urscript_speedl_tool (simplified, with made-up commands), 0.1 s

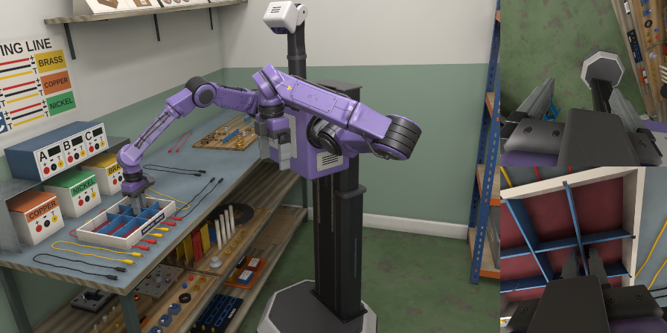R -460 688 1373, 0 100 0, 41 0 91, 20. L 33 412 1068, 0 100 0, -46 0 89, 94. Base. Camera 714, -3 37 93, 100 8 0

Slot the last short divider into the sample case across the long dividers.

right: speedl(in_tool([0.000, -0.002, -0.025, 0.00, 0.00, 0.00]), a=5)
right: rq_move(200)
left: speedl(in_tool([0.000, 0.000, 0.000, 0.00, 0.00, 0.00]), a=5)
left: rq_move(0)
set_base([0.000, 0.000, 0.00])
